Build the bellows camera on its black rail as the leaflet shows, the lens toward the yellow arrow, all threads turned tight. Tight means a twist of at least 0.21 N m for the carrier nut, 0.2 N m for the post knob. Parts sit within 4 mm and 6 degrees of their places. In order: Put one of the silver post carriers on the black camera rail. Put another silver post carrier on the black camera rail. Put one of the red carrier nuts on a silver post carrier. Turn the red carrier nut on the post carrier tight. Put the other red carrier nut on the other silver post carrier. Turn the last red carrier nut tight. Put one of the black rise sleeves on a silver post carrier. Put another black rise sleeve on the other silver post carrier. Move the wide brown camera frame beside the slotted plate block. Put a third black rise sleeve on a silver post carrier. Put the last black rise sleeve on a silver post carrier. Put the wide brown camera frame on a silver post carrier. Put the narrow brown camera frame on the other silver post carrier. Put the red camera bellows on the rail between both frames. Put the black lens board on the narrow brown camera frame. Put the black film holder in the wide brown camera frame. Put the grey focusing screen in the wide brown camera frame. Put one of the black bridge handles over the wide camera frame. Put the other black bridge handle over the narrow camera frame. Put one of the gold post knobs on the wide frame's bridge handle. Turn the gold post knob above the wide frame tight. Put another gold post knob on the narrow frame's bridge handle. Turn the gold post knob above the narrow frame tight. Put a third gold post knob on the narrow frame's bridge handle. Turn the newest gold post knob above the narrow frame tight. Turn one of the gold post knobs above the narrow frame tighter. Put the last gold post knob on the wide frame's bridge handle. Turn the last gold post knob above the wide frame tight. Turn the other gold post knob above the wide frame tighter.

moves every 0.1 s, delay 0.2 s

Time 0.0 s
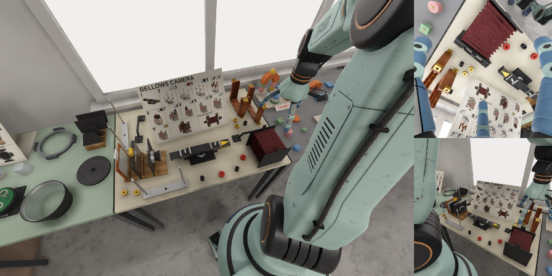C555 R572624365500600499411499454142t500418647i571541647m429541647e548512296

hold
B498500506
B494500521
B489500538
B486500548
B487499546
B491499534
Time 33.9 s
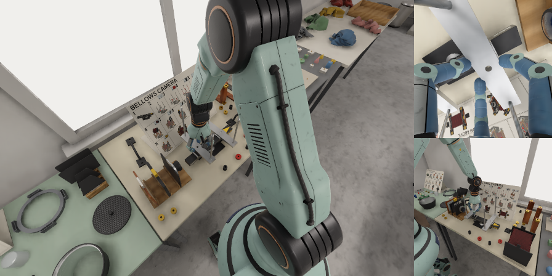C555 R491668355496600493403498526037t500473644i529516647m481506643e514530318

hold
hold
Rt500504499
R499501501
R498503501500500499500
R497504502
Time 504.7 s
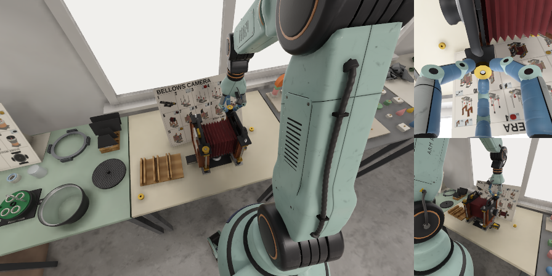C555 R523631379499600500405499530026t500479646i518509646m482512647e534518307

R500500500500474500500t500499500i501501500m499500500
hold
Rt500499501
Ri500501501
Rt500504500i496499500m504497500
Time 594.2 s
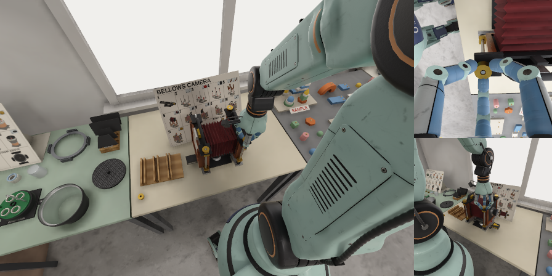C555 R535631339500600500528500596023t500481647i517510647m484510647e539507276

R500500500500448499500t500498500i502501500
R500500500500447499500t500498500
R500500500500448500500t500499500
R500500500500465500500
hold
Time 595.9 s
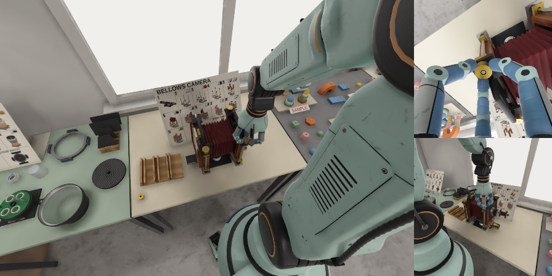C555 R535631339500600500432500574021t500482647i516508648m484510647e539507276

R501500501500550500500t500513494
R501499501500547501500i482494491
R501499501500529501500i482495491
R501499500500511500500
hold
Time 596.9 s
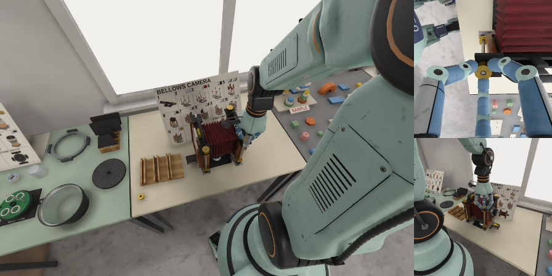C555 R535631339500600499528501596019t500483646i516507647m485510646e539507276

R501500500500449500500t500496500i504502500m497502500
R500500500500446500500
R500500500500447500500
R500500500500451500500i501501500
R500500500500470500500t500499500i500501500m499500500
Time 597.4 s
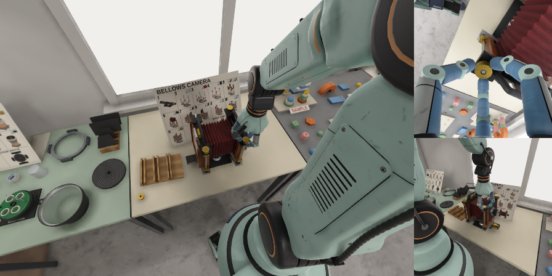C555 R535631339500600499461500592028t500478647i520509647m482511647e539507276

Ri499502500
hold
R500500500500500499500
hold
R500500500500500500500
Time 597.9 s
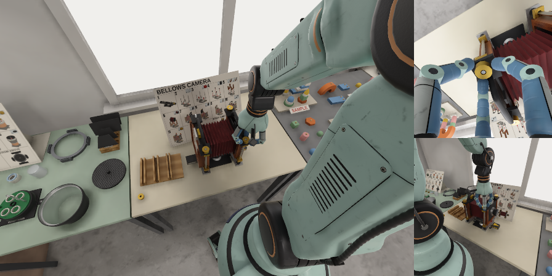C555 R535631339500600499424500565030t500477647i520511647m480512647e539507276

hold
hold
R500500500500497500500t500503500i497498500m502499500
R500500500500495500500t500506500i495497500m504497500
R500500500500498500500i495497500m504497500
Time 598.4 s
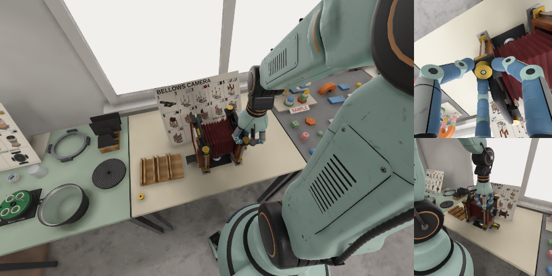C555 R535631339500600499424501565030t500477647i520511647m480512647e539507276

R500500500500506500500t500506500i495497500m505497500
R500500500500524500500t500503499i496497498m504498499
R500500500500541500500t500508496i489494494m510495495
R500501500500548500500t500512493i483491490m515491491
R500500500501549500500t500514493i481491489m516490490
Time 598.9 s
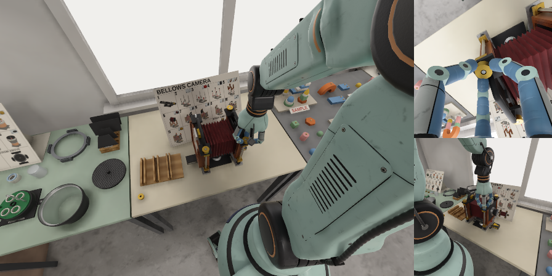C555 R535630339500600499432501574022t500482648i517509648m484510648e539507276

R500500500501550500500m515491491
R500500501500547501500t500513494i482491490
R500499501500529501500
R500499501500510500500
hold
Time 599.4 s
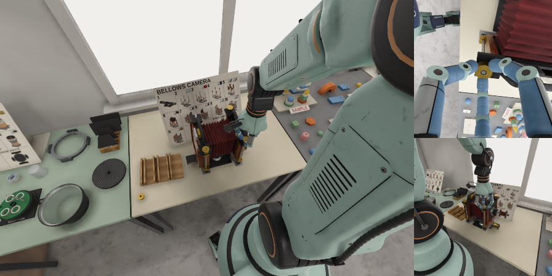C555 R535631339500600500517500599019t500483646i516509647m485508646e539507276

hold
R500499500500504500500t500511495i485492492m513494493
Rt500505498i493497497m506497497
R500499501500483500500t500499500i501500500m499500500
R500500501500459500500t500497500i502501500m498501500
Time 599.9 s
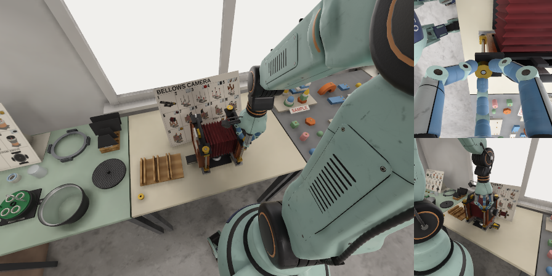C555 R535631339500600499528501596019t500483646i516509647m485508646e539507276

R500500500500449500500t500496500i504502500m497503500
R500500500500447500500
R500500499500447500500
R500500500500451499500
R500500500500469499500t500499500
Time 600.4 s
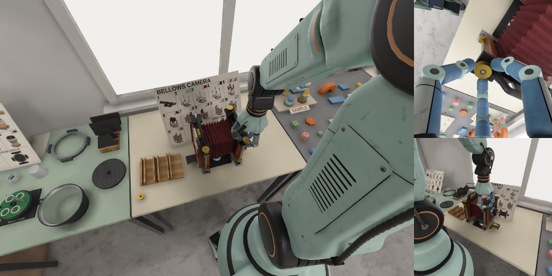C555 R535631339500600499453500588029t500478647i520511647m481510646e539507276

R500500500500489500500
Rm500501500
hold
Rt500503500i497498500m502499500
R500500500500498500500t500506500i494497500m504498500
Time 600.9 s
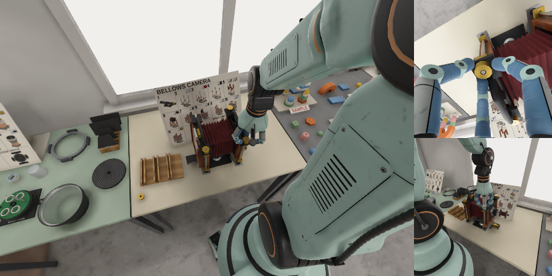C555 R535631339500600500424500564030t500477647i520511647m480511647e539507276

R500500500500495500500m504497500
R500500500500497500500t500506500i498499499m504497500
R500500500500502500500t500502499i496498498m502499499
R500500500500518500500t500507497i490494495m508496496
R500500500500537500500t500510495i485491493m512493493
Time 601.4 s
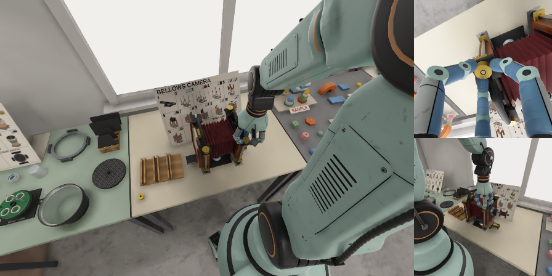C555 R535631339500600500422500563022t500482648i517510647m483510647e539507276

R500500500500548500500i486492493
R500500500500550500500t500510495i485492493m512492494
R500500500500550500500t500512494i484491491m513491492
R500500500501549500500t500513493i482490490m514490491
R500499500501535500500m514489491
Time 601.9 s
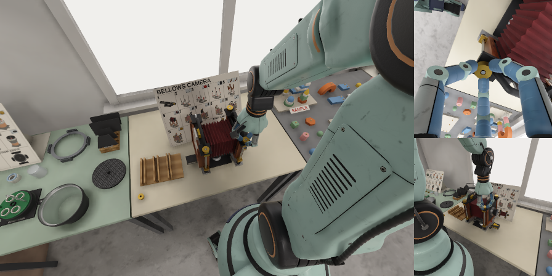C555 R535631339501600499494501600020t500483647i516509647m485510646e539507277

R500499500500515501500m514489492
Rt500510495i486492492m511491494
Rt500509496i487493494m510492495
Rt500511495i485492492m511491493
Rt500513494i484491491m513490492
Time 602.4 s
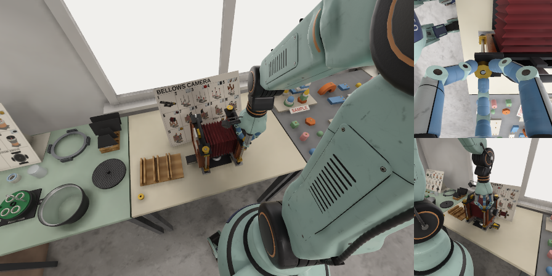C555 R535631339500600500526500597020t500483646i516509647m485510646e539507276

Rt500510495i487493493m511492494
R500499500500504500500t500503498i495498498m504497498
Rt500499500i501501500m499501500
R500499500500484499500t500497500i503502500m497502500
R500500500500460499500t500496500i503502500m496502500
R500500500500449500500
R501500500500448500500i502501500m499500500
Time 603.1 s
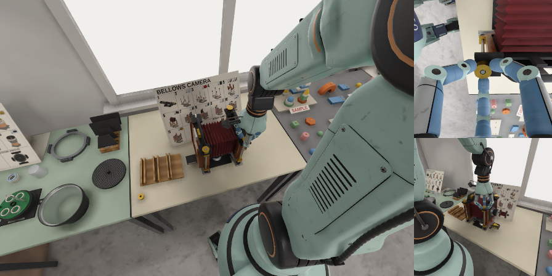C555 R535631339500600500519500598024t500480647i517510647m483511646e539507276

R501500500500447500500
R500500499500450500500m500499500
R499500500500470500500m499500500
R500500500500489499500
R500500500
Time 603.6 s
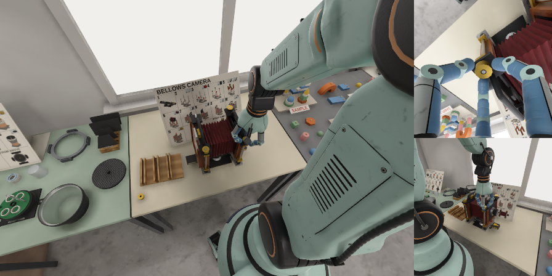C555 R535631339500600500430500572030t500477646i520512647m481512646e539507276

hold
Rt500502500i497498499m501499500
R500500500500498500500t500505500i495497499m503498500
R500500500500495500500i495497500
R500500500500497500500t500505500i496498500m504498500
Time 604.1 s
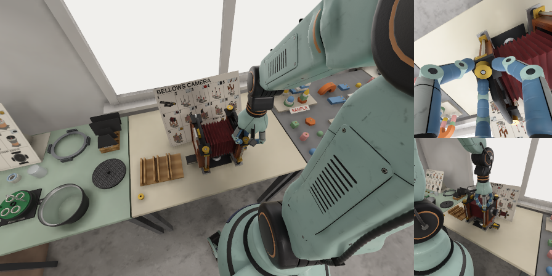C555 R535631339501600500423500564029t500478646i520511647m480512646e539507276

R500500500500503500500t500499500i501500500m504498500
R500501501500518500500t500502499i498499499m501499500
R500501501500537501500t500507497i491495496m506496497
R500500500500547501500t500511495i485492493m511493494
R500500500500549500500t500514494i481491490m515490491
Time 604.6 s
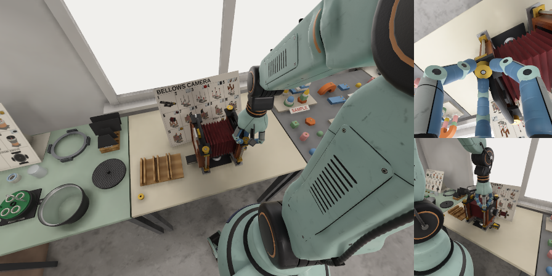C555 R535631339501600500434501575023t500481647i517509647m484510647e539507276

R500500500500550500500
R501499500500550500500t500512494i481493490
R501499500500535500500i481494490
R500499500500515500500m512488492
hold
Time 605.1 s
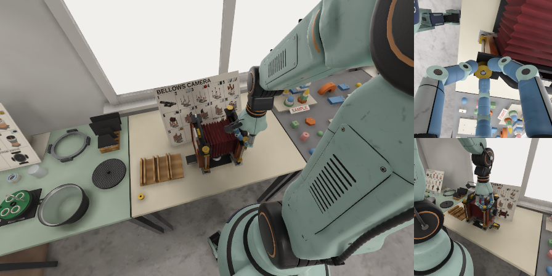C555 R535631339500600500512500599020t500483646i517507647m486511646e539507276

Ri480495490m511486491
hold
Ri479496490m511486492
R501499500
hold
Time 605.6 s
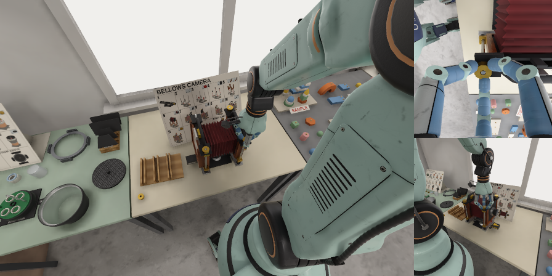C555 R535631339500600499525500597020t500483646i516507646m486511646e539507276

Ri482492491
R501498499
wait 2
R500499499500505500500t500510496i487493493m509491494
Rt500503499i496498498m503496498
R500499500500484500500t500499500i501501500m499500500
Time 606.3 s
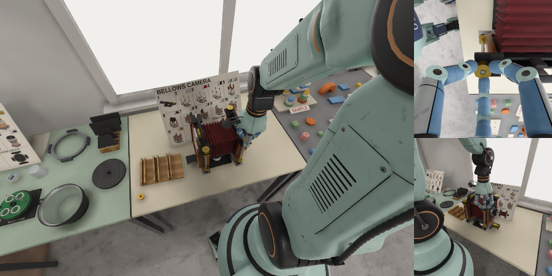C555 R535631339500600500525500597019t500483646i514510647m486510646e539507276

R500499500500460500500t500497500i502502500m497501500
R500499500500449500500t500497500i503502500m497502500
R500500500500448500500
R500500500500447500500i502501500m499500500
R500500500500451499500t500499500i502500500m499499501
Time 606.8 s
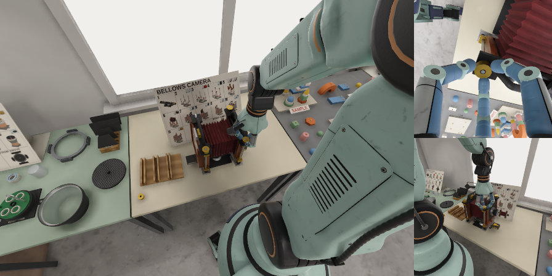C555 R535630339500600500481500598026t500479647i517512647m483512646e539507276

R500500500500470499500i502499500m499499501
R500500500500490500500t500499500m499500501
Rm499500500
R500500500500500500500
Rt500503500i497498500m502498500
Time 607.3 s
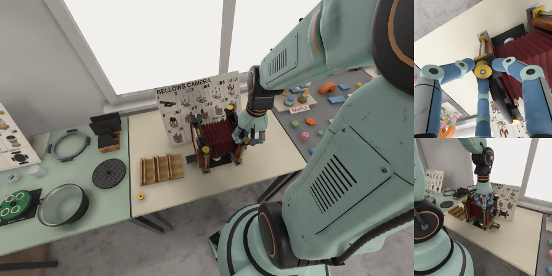C555 R535630339500600500424500565029t500478647i520512647m481512647e539507276

R500500500500498500500t500505500i495497500m504497500
R500500500500495500500t500505500i495497500m505497500
R500500500500497500500t500501500i495497500m505497500
R500501500500502500500t500502499i497498499m503498499
R500501500500518500500t500508497i491494495m509495495
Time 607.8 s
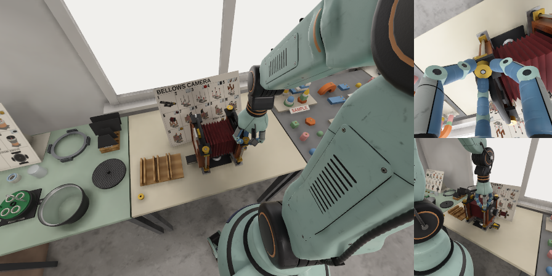C555 R535630339500600500421500561022t500481647i516510648m484510648e539507276

R500500500500537500500t500513494i485491491m514492491
R501500500500548500500t500514494i482491490m516489490
R501500500500550500500t500513494i481494490
R500500500500550500500i480496490m513485491
R500500500500549500500i479497490m511484491
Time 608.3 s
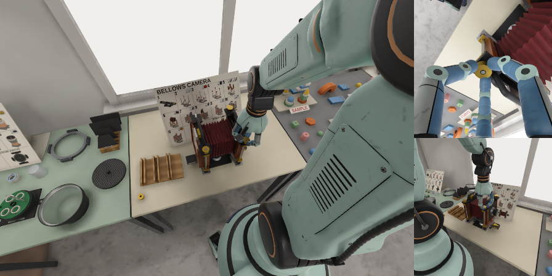C555 R535631339500600500466501594019t500483646i518505647m488512646e539507276

R500499500501535501500i480498491m508481492
R501499500501515500500i481499492m506478492
R502499499500504500500i483501492m506476491
Ri483502493
hold
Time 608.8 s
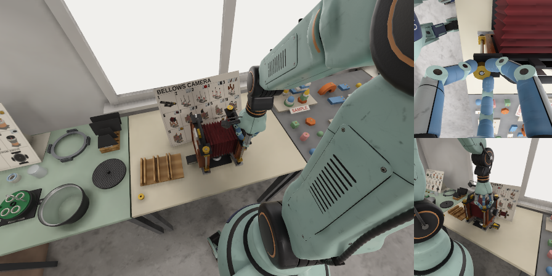C555 R535631339500600500525500597018t500482647i515504645m490515646e540507276

R501500500t501513493i483504493m506476491
hold
R501500499
Ri483504494
R502499498500499500500t500509497i490502497m506487495
R503499498500496500500t500501500i499500500m501497500
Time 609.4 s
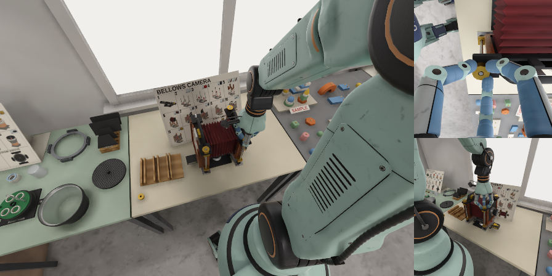C555 R535631339500600500525500597018t500482646i513505645m490515646e539507277

R502500498500495500500t500498500i503498500m498501500
R502500498500495500500t500497500i504499500m496502500
R501500498500495500500t500497499i504498499
R500500499500496500500
R500500499500494500500t500500499i501497499
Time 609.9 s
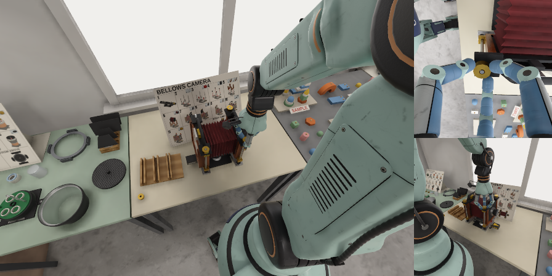C555 R535631339500600500519500598025t500478647i516511646m488516646e539507276

R500500500500490500500i500497499
R500500500500483499500
R500500500500472499500
R500500500500464500500t500500501i499500500
R500500500499461500500
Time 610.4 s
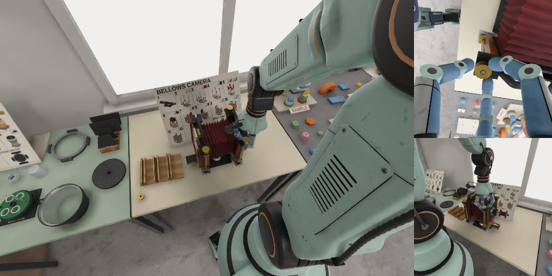C555 R535631339500600500496500600027t500477646i518507645m486517646e539507276

R500500500500460500500
R500500500500460500500
R501499500500466500500
R500500500500482500500
R499500500500495500500m503503499
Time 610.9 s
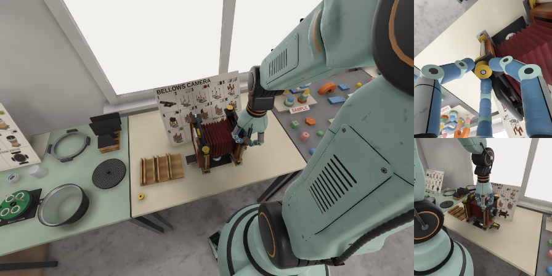C555 R535631339500600500430500572027t500477647i518508646m483515646e539507276

hold
Rm503505499
Rt500506500i500503501m502496501
Rm498497501
R499501500t500506500m496498501
Rt500505498i495498498m505495498
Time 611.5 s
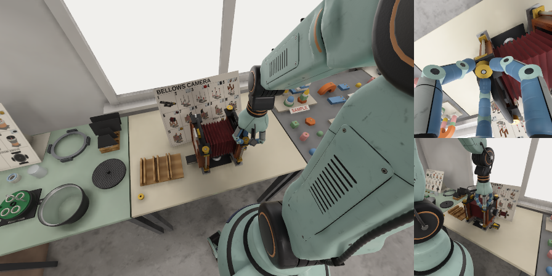C555 R535630339500600500424500565024t500480647i518509646m484513646e539507276

Rt500512494i485491493m515490492
Rt500520489i477486486m524486485
R499500501500501500500t500526484i471483478m530482477
R500499500500507500500t500526483i470483477m531483476
R499499500500513500500t500526484m530483478
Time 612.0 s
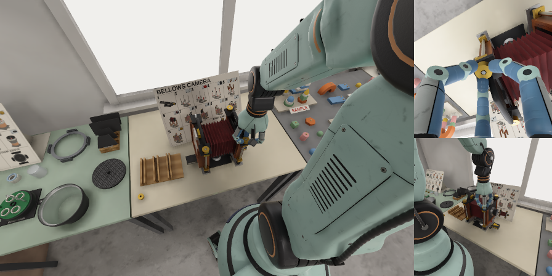C555 R535631339500600500424500565018t500483646i516508645m485508645e539507276

R499499500500515500500
R499499500500516500500t500525485
R499499501500517500500i469486477m528480477
R499499501500516500500
R500499501500516500500i469489479m527478477
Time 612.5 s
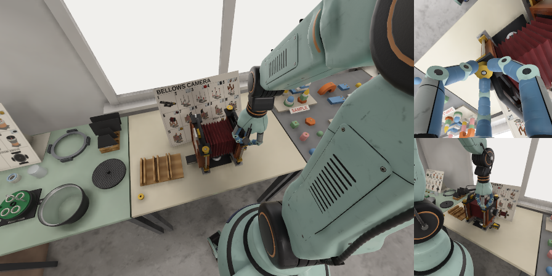C555 R535631339500600499442500581018t500484646i516505645m487511646e539507276

R500499501500516500500
R500499501501516500500i468492479m526476477
R500499501501516500500i467494479m525474477
R500499501500516500500
R500499501500515500500i467496480m523471477
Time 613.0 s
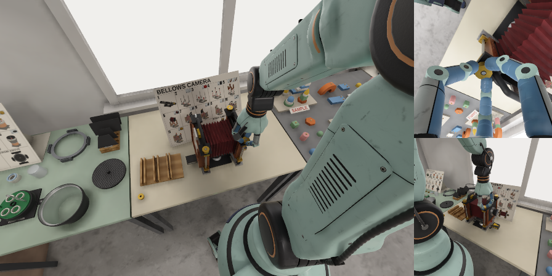C555 R535631339500600500468500595018t500484646i517502644m489513645e539507276

R500499501500512501500
R500499501500508501500i466497479m523470476
R501499501500506500500
R501499501501506500500t501524485i466499480m522469476
R500500500500498500500
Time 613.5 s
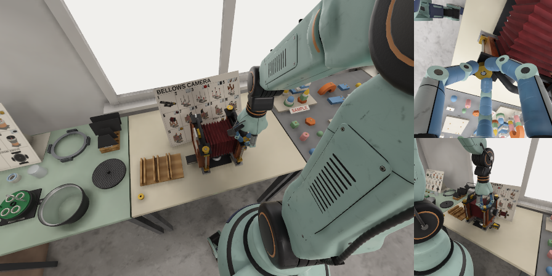C555 R535631339500600499489501599017t500484646i516502644m488513645e539507277

Rt501524485i465500480m522468476
Rt501524485i465500480m522467475
hold
Rt501524485i465501480m522466475
Rt501518491i474497486m520476482
R501500501500498501500t500505498i492499498m506493497
R502500501501495501500t500499500i501501500m499501500
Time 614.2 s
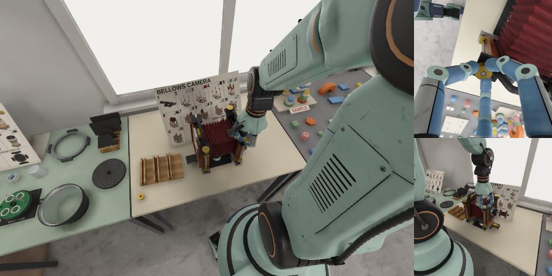C555 R535631339500600499487501599017t500485645i516503644m487513645e539507277

R501500501501494500500t500497500i502502500m497502500
R501500500500493500500t500495499i503504499m495502500
R500500501500493500500t500493500i504507501m493500501
R500500501500494500500i504508501m494499501
Ri501506502m496498501
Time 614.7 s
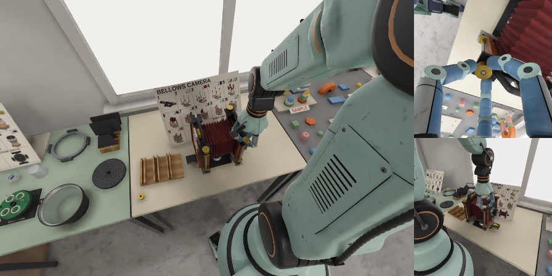C555 R535631339500600500478500597025t500480646i520505645m485515646e539507276

Ri500503501
hold
hold
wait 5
R500491500i498499499m502498499
R499482501500499500500t500505498i493496497m508495497
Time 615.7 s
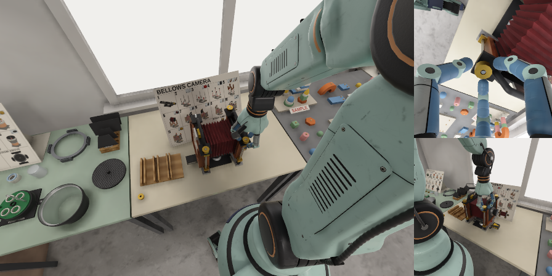C555 R535631339500600500473500596035t500475646i522513647m479513647e539507276

R498476506500492500500t500502500i496498499m504497499
R496474514500483500500t500507498i492495497m508495497
R494479523500474500500t500498502i503502502m496502502
R493486529500468499500t500497501m495503502
R492492533500464499500
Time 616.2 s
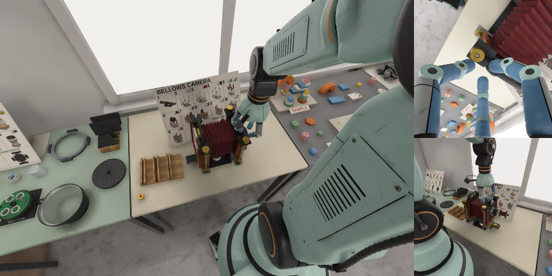C555 R534620343499600500456499590020t500480645i515509644m486508644e540506272

R491496534500462500500
R490499535500461500500
R490501535501460500500
R491502534501461500500
R491502533501462500500
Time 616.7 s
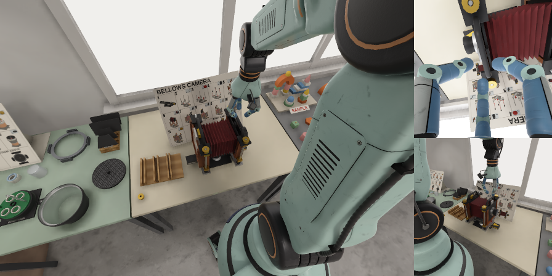C555 R529617361500600499408500540031t500476646i520512647m480512647e538509285

R492505530501466500500
R493508525501471500500
R495512517501480500500
R497514511501488500500
R499514506500494500500
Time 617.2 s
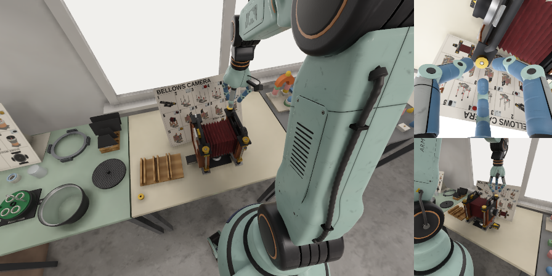C555 R525620377500600500403500478032t500476646i520512647m480512647e536514300

R500513502500497500500
R500508501
hold
hold
hold
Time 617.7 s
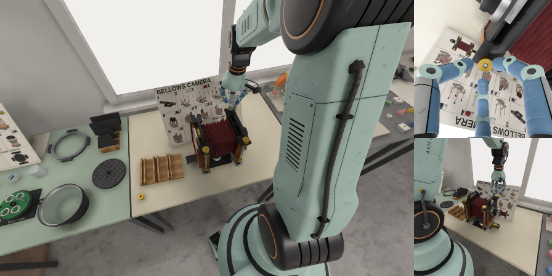C555 R524626380500600500405500469032t500476646i520512647m480512647e535517306

R499501499
R498503499500499500500
R497504499
R497503499500499500500
R498504499
R500505500
R500505500
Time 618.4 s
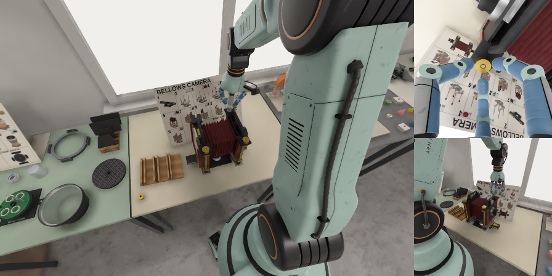C555 R523627379500600500405500468032t500476646i520512647m480512647e534517306

R500505500
R500506500
R500505500
R500503500
hold
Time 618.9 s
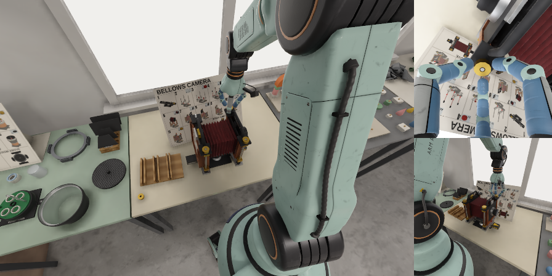C555 R523630379500600500405500468032t500476646i520512647m480512647e534518308

hold
hold
R501500500t500504500i496497500m505498500
R501500501501501500500
R501500501501507500500t500504500i495497500m505497500
R500500500500513500500t500504501i495498500m505497500
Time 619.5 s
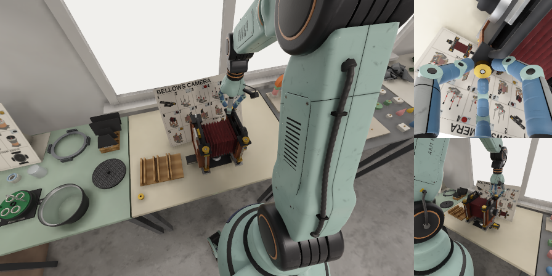C555 R523631379500600500405500468025t500479646i518510647m483510647e534518308

R500500500500515500500t500504501i499500500m505497500
R500500500500515500500t500504498i492496496m507495496
R500500500500516500500t500515491i479489487m519488487
R500500500499516500500t500523486i468484478m528482478
R500500500500516500500t500518490i473489484m523484483
